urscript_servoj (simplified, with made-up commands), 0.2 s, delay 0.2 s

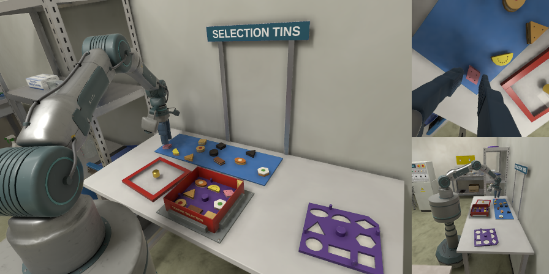R joints -14 64 65 0 57 -90, 685 162 51, -11 -3 -99, -96 -24 11, 35. Torso joints 231. Base. Camera -177 -444 611, 80 37 -48, 36 -93 -11
servoj([-0.2425, 1.1125, 1.1375, 0.0005, 0.9977, -1.5770])
rq_move(156)
set_torso([0.231])
set_base([0.000, 0.000, 0.0000])

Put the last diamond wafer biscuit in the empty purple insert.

servoj([-0.2409, 1.1119, 1.1431, 0.0004, 0.9929, -1.5787])
